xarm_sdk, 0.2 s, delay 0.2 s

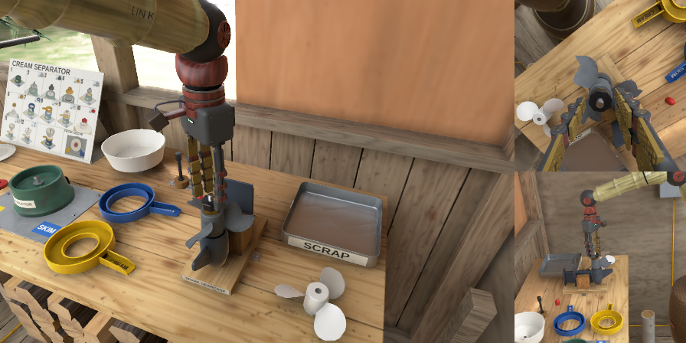R 542 -204 218, 0 0 -100, 78 62 0, 47. Camera 71 -291 579, 83 0 -55, 2 -100 3
arm.set_servo_cartesian([541.5, -204.2, 217.8, -179.7, 0.0, 128.6])
arm.set_gripper_position(303)

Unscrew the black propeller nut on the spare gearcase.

arm.set_servo_cartesian([541.2, -203.7, 209.5, -179.6, -0.1, 128.7])
arm.set_gripper_position(168)
